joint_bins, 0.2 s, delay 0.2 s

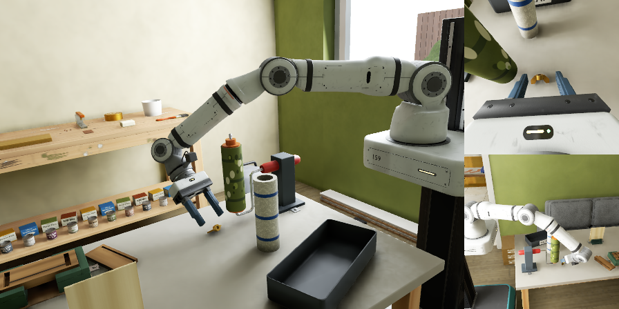R joints 25 78 48 30 89 -145, 660 -154 44, -25 66 -71, 94 35 0, 58. Torso joints 570. Base. Camera 951 632 467, -41 -86 -29, -89 45 -8

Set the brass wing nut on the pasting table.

128 133 125 127 127 126 134 128 128 128 128
